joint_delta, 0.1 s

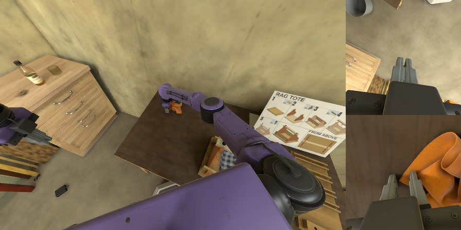R joints 74 9 80 36 -70 -80 -13, 649 -146 13, 5 -3 -100, 91 -42 6, 24. L joints 85 81 118 119 -23 -143 -11, 398 350 343, 0 0 -100, -95 30 0, 3. Torso joints 826. Base. Head -17 55. Camera 118 -21 711, 55 -17 -82, -30 -95 0

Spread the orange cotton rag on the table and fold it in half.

R492478506451506500472496 L501496499497501497502503 B500500500 E500500
